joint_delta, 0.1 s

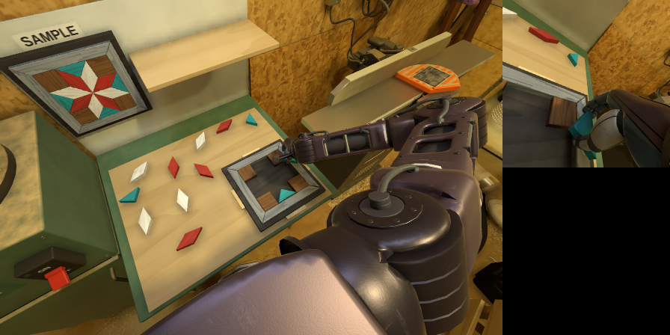R joints 46 77 -90 113 14 -54 102, 394 -368 76, 1 -1 -100, 88 -48 1, 39, tips 12 25 106, 21 76 105, 4 76 106, -8 34 55, -18 33 50. Torso joints 709. Base. Head -32 58. Camera 108 -40 676, 45 -28 -85, -53 -85 0

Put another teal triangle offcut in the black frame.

R465504491524453488546485t500507499i499498500m501496500r500500500l500500500 B500500500
